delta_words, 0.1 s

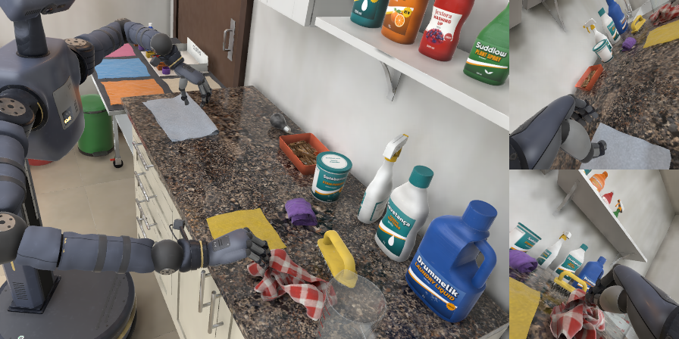R 105 702 684, 79 59 17, 57 -81 12, 0, tips 14 47 124, 23 50 125, 4 50 127, -13 46 122, -27 49 110. L -133 652 1340, 14 99 -3, -96 14 22, 44, tips 15 -18 124, 21 -76 125, 4 -76 125, -13 -76 121, -28 -79 109. Base. Camera 1509, 7 56 82, 99 -12 0

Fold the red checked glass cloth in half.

R right 3 up 12 cw 1t506534482i495479490m501486492r500500500l500500500 L right 0 open 1t500500500i499499500m501500500r500500500l500500500
